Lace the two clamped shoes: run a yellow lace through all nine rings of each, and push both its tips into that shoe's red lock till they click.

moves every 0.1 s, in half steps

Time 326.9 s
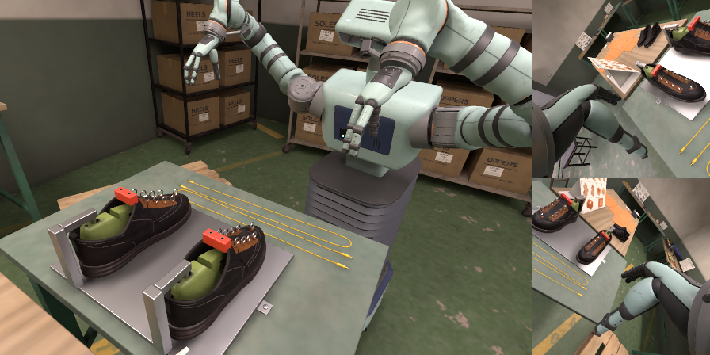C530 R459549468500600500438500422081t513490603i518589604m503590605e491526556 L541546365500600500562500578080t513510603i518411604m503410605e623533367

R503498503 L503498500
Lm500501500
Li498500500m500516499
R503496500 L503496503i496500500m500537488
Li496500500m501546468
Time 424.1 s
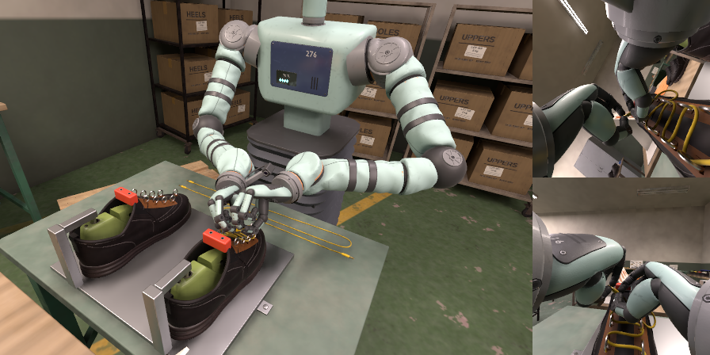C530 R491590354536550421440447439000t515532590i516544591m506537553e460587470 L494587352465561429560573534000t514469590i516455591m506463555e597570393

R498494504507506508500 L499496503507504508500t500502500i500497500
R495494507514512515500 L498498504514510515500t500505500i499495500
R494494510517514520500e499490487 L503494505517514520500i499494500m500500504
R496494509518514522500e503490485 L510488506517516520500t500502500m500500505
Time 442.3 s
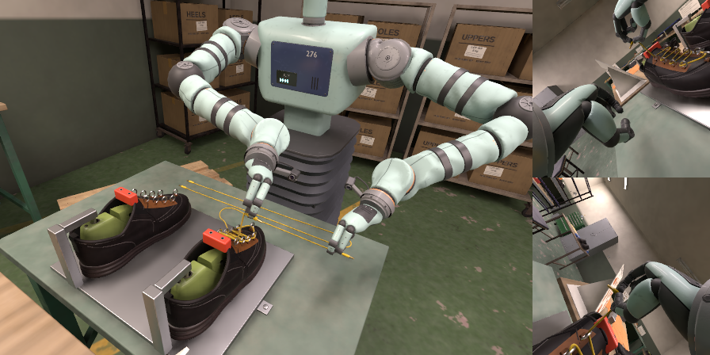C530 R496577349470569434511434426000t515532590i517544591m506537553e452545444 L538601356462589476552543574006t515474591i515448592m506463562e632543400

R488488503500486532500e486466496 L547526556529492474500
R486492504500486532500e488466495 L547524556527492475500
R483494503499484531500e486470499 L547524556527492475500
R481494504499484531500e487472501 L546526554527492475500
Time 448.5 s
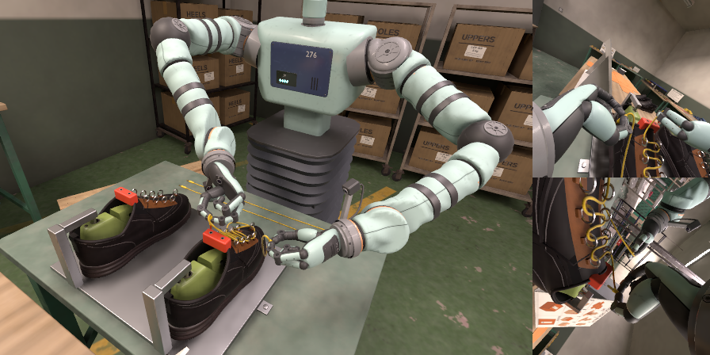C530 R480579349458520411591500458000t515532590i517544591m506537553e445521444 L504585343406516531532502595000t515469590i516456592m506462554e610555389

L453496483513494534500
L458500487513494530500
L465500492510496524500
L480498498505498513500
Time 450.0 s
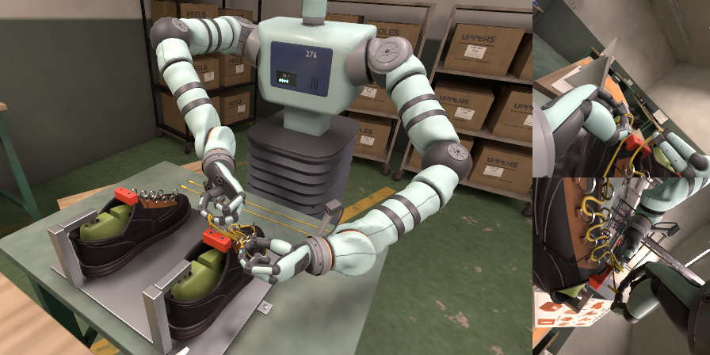C530 R481579349459520411591500458000t515532590i517544591m506537553e445521444 L494584339404490528528500596000t515469590i516456592m506462554e597566390

R499500503492500498500
R498502504492500498500
R498502504489500497500
R499502503
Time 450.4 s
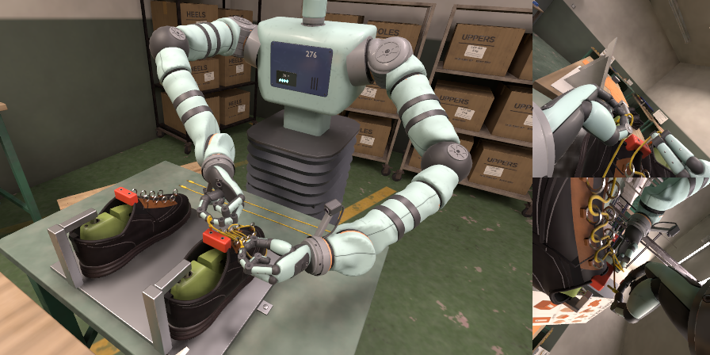C530 R480580349459515410591495458000t515532590i517544591m506537553e444526445 L494584339404490528528500596000t515469590i516456592m506462554e597566390

R499504503
R499504503
R499506503
R499504503
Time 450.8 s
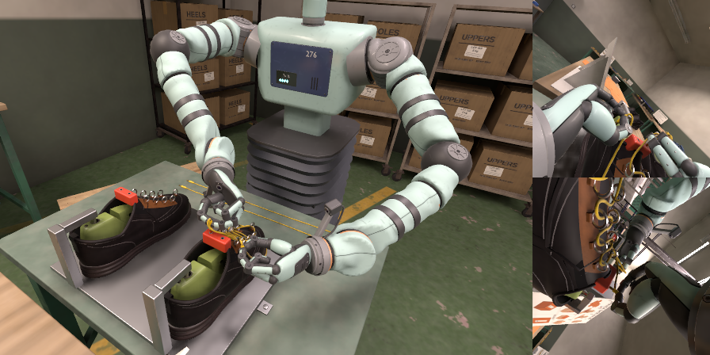C530 R480581349459514410591495458000t514532590i517544591m506537553e444528445 L494584339404490528528500596000t515469590i516456592m506462554e597566390

hold
hold
R499494503e505494497
R499490503 Lt501488494m500500499
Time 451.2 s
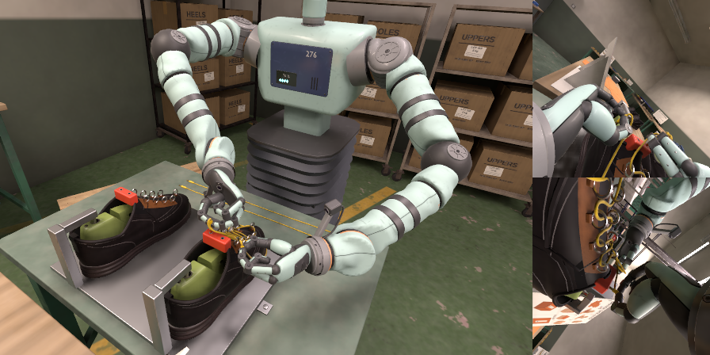C530 R481581349459514410591495458000t514532590i517544591m506537553e444528445 L494584339404490528528500596000t515469590i516456592m506462554e597566390

R499486503
R498484504
hold
R500494504
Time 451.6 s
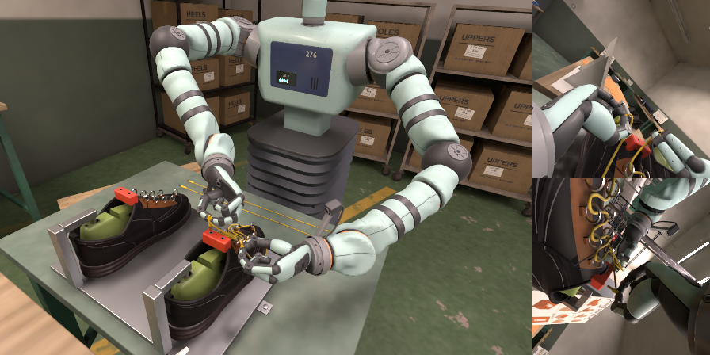C530 R480580349459514410590495458000t514532590i517544591m506537553e444526445 L494584339404490528528500596000t515469590i516456592m506462553e597566390

hold
hold
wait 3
R499498503499500498500
R499500503497500495500
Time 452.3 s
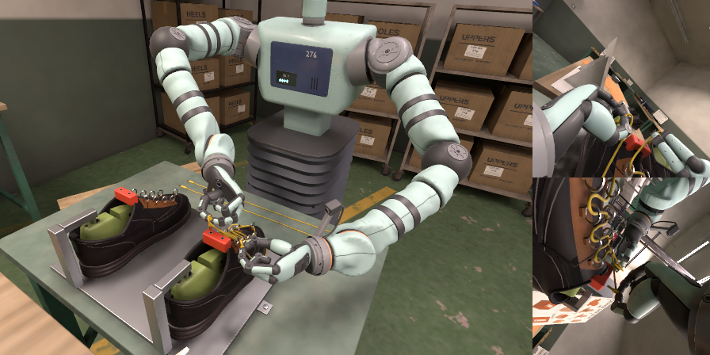C530 R480580349459514410590494458000t514532590i517544591m506537553e444526445 L494584339404490528528500596000t515469590i516456592m506462553e597566390

R499502503
R499504503
R499506503
R499506503
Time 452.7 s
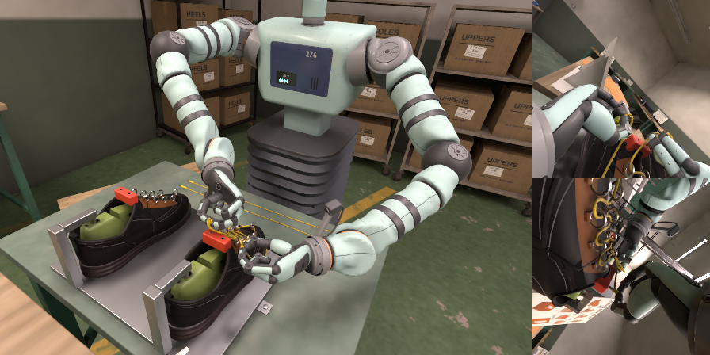C530 R480581349459514410590492458000t514532590i517544591m506537553e444528445 L494584339404490528528500596000t515469590i516456592m506462553e597566390

R499504503
hold
hold
R499504503t503514492i502486491m500501500
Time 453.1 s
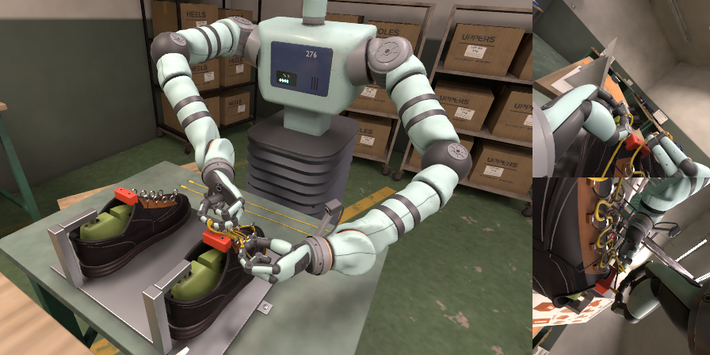C530 R480582349459514410590492458000t514532590i517544591m506537553e444529445 L494584339404490528528500596000t515469590i516456592m506462553e597566390

R499508503t504520486i504481485
R498508504t505521485i504480483
R498508504t506522484i505479482
R499510503
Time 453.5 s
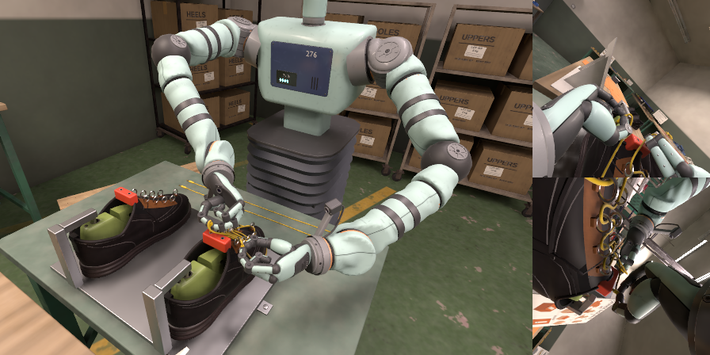C530 R481583349459514410590492458000t513533590i516544591m506538553e444530445 L494584339404490528528500596000t515469590i516456592m506462553e597566390

R499514503
R498516504
R498516504
R497514502
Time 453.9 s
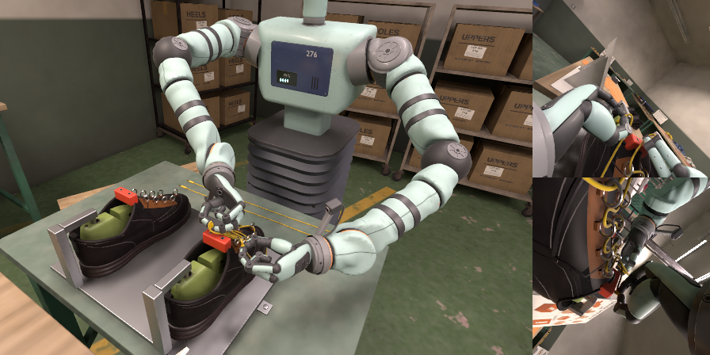C530 R481584349459513410590492458000t510534589i516544592m506538553e444532445 L494584339404490528528500596000t515469590i516456592m506462553e597566390

hold
hold
hold
R498504504500500500500t504512493i502488492e503498498
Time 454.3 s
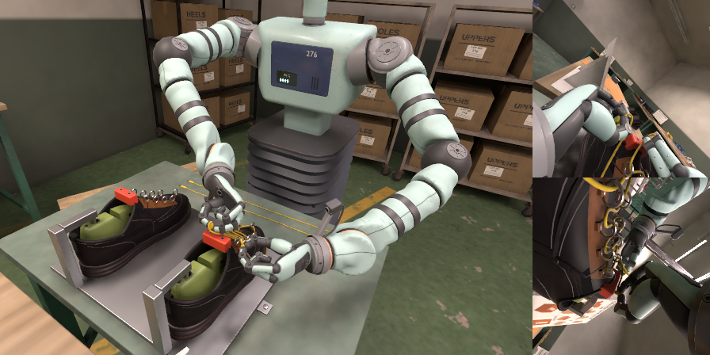C530 R481584349459514410590492458000t510534589i516544592m506538553e444532445 L494584339404490528528500596000t515469590i516456592m506462553e597566390

R498496504t501500500i500499500
R497494502t500499500i500501500 Li503513490
R497490502t500498500i499501500
R499480503t500498500i499502500
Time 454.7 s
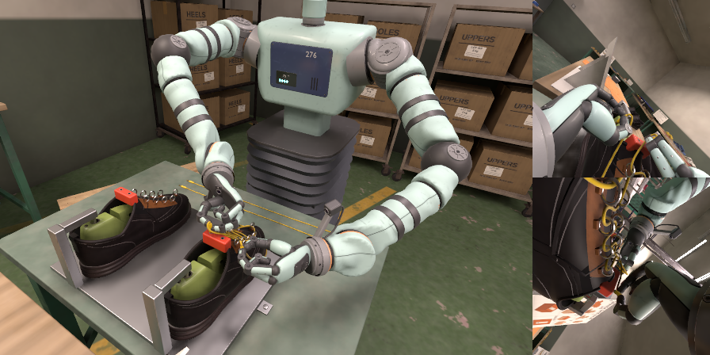C530 R480583349459514410590492458000t510531590i516546592m506538553e444530445 L494584339404490528528500596000t515469590i516456592m506462553e597566390

R500474504t500497500i500502500
R500480504t502494500i499507499m500499503
Rt503496500i499505499m500499506
Rt503498501m500499506
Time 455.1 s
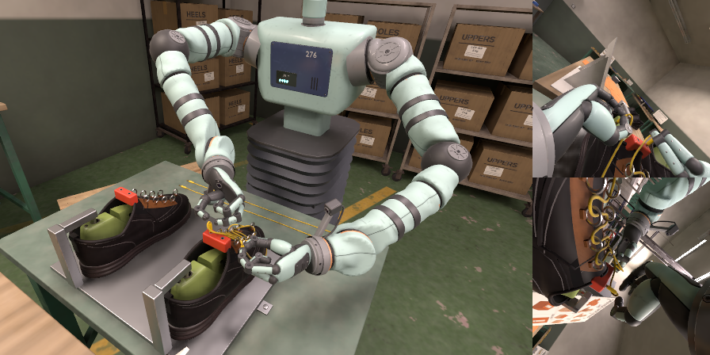C530 R481580349459514410590492458005t512527590i515552591m506537557e443528445 L494584339404490528528500596000t515469590i516456592m506462553e597566390

Rt503500501m500500505
Rm500500504
Rt501500500
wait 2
R498496501
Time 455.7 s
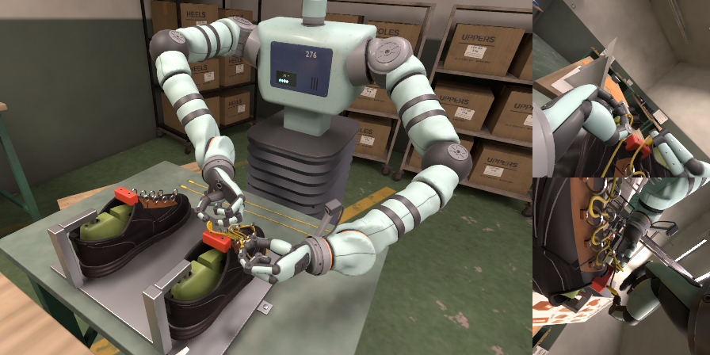C530 R481580349459514410590492458005t514527590i515552591m506536562e443528445 L494584339404490528528500596000t515469590i516456592m506462553e597566390

R497496499t500502500i500498501
R497498499t500504500i500496501
Rt500504500i500495500
R499498503t500503500i501494500
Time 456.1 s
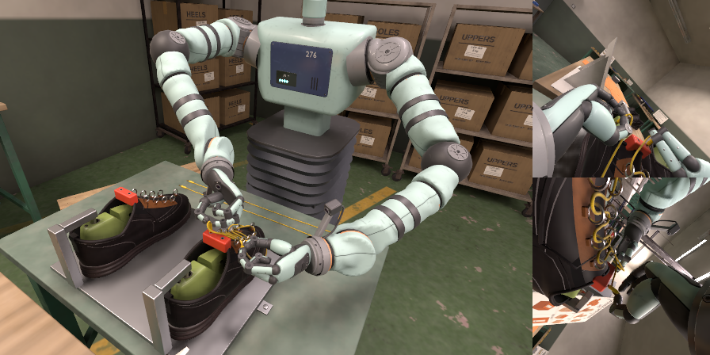C530 R480580348459514410590492458000t514530590i515549592m506536562e444528445 L494584339404490528528500596000t515469590i516456592m506462553e597566390

Rt500503500i501495500
Rt500503500i501495499
Rt500504500i500495499
Rt501502498i501496498
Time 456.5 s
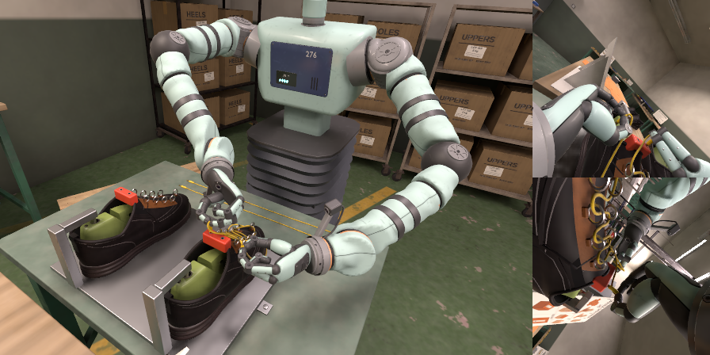C530 R480580348459514410590492458000t514532591i516544593m506536562e444528445 L494584339404490528528500596000t515469590i516456592m506462553e597566390

Rt502508495i502491494m500500498
Rt502510494i503489493m500500497
Ri502490493
Rt501510494m500500497
R500498504t502512493i503488492
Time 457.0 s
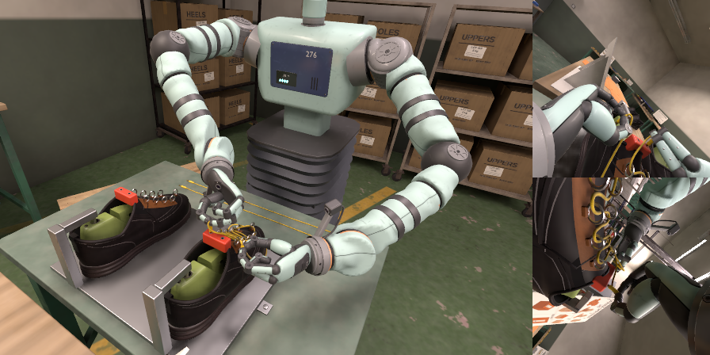C530 R480580348459514410590492458000t515532590i516543592m506537559e444528445 L494584339404490528528500596000t515469590i516456592m506462553e597566390

R501500506t502514491i503486490m500500497
R502502508t503516490i504485489
R500506507t503518488i504483487m500500497
R499510505t503520487i504482485
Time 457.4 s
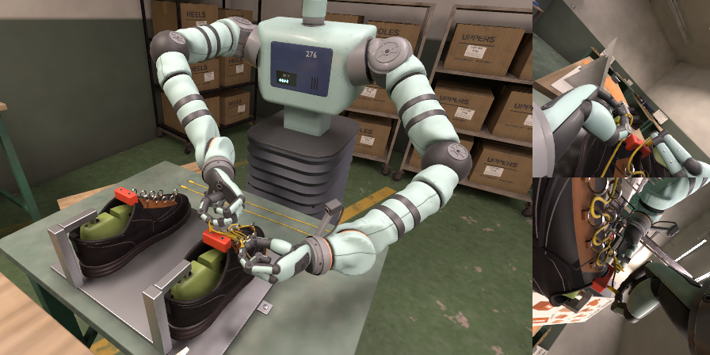C530 R480581349459513410590492458000t514533590i516543591m506537556e443529445 L494584339404490528528500596000t515469590i516456592m506462553e597566390

R500514504m500500498
R499518503t504520486m500501498
R499520503i505481484
R497522502t506516489i504483487
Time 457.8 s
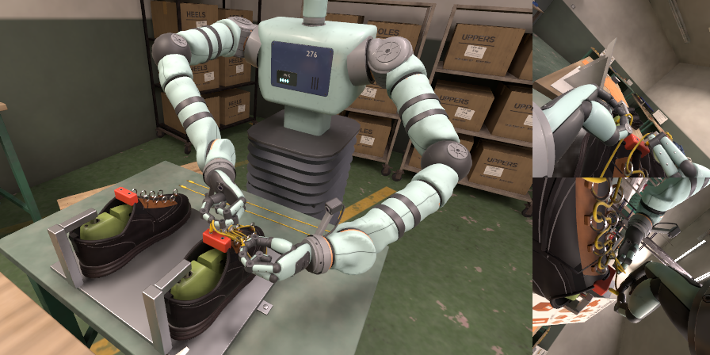C530 R481581349459513410590492458000t511535590i516543591m506537553e444530445 L494584339404490528528500596000t515469590i516456592m506462553e597566390

Rt506513492i503485490
Rt507511494i503488492m500500501
Rt508508496i502490494m500500502
Rt508505498i502492496m500499503
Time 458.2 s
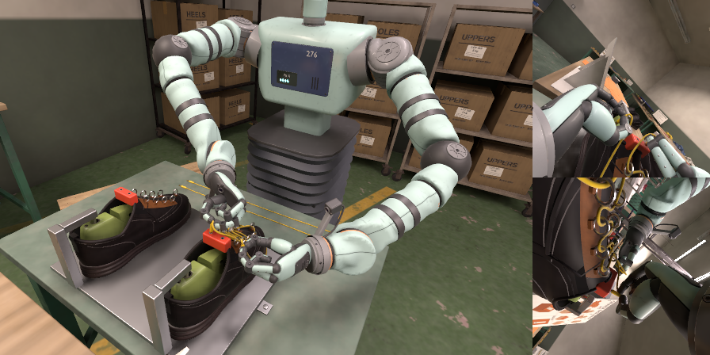C530 R481583349459513410590492458000t507534590i516543592m506538554e444531445 L494584339404490528528500596000t515469590i516456592m506462553e597566390

Rt508503499i501494497m499499503
hold
Rm500500503
R497498502i501494496m500500502
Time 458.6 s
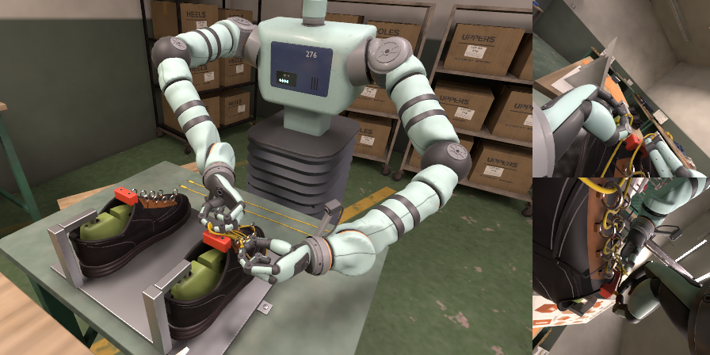C530 R481584349459514410590492458000t512532591i516544593m505536557e444531445 L494584339404490528528500596000t515469590i516456592m506462553e597566390

R497494502t503501498i500499497m500500502
R498490501t503496499i500505498m500500504e503490498
R499488503t502495500i499507499m500500504
R499486503t501495501i499508500m500500502
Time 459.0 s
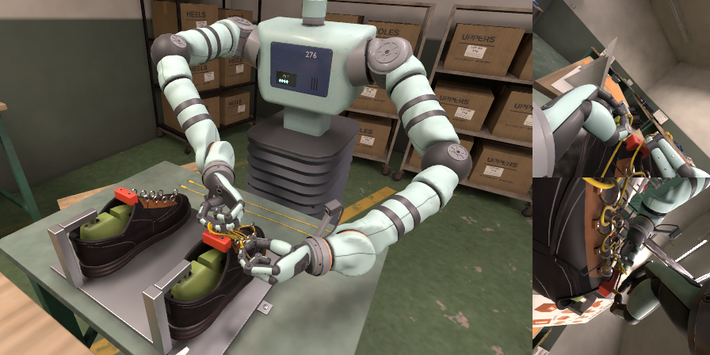C530 R481583349459514410590492458001t514529590i515549591m505536561e444530445 L494584339404490528528500596000t515469590i516456592m506462553e597566390

R499480503i499504500m500500501 Lt501489495i503513489
R500482504t500499500i500501500
R500490504
hold
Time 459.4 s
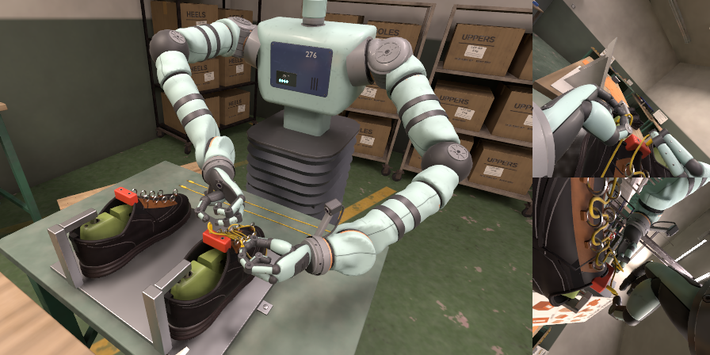C530 R481580349459514410590492458005t515526591i515552592m505536562e443528445 L494584339404490528528500596000t515469591i516456592m506462553e597566390

hold
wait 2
R498496501
R496496498t500503500i500497500
R499498498t500505500i500495500
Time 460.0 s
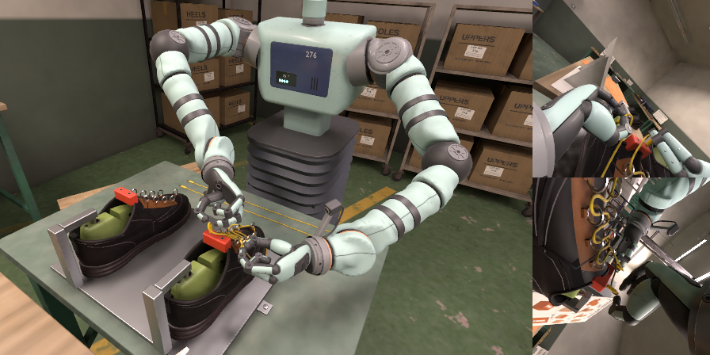C530 R480580348459514410590492458004t515527590i515552592m505536562e443528445 L494584339404490528528500596000t515469591i516456592m506462553e597566390

Rt500505500
R499498503i501495500
Rt500503500i501495500
Ri501495500
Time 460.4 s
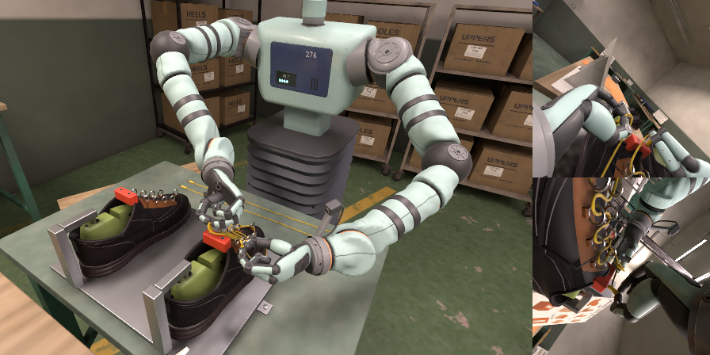C530 R480581348459514410590492458000t514532591i516546592m505536562e444528445 L494584339404490528528500596000t515469591i516456592m506462553e597566390

Rt500503500i500495499
Rt500499500i500495499
Rt501503498i501496498
Rt501509495i502491494m500500498
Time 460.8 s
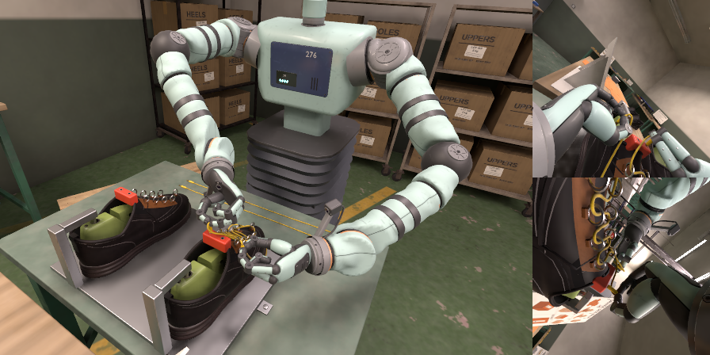C530 R480580348459514410590492458000t515531591i516543593m505536562e444528445 L494584339404490528528500596000t515469591i516456592m506462553e597566390

Rt501512494i502490493m500500497
hold
Rt501511494m500500497
Rt501512493i502489492
Rm500500497
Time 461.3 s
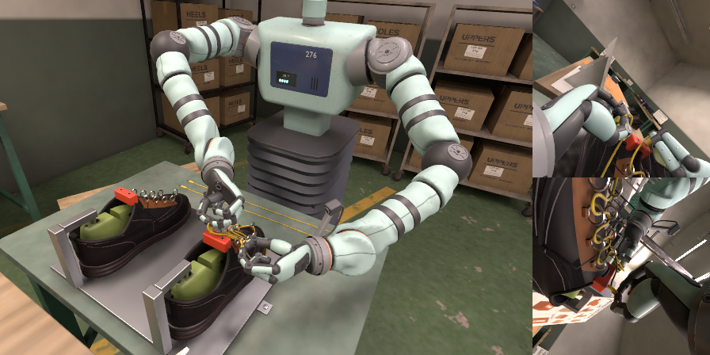C530 R480580348459514410590492458000t515532591i516543592m506536557e444528445 L494584339404490528528500596000t515469591i516456592m506462553e597566390

Rt502514491i503487490
Rt502516490i503485489m500500497
R500500507t503518488i504484487
R501502509t503520487i504483486m500500498
R500506507t504521485i505482484m500501498
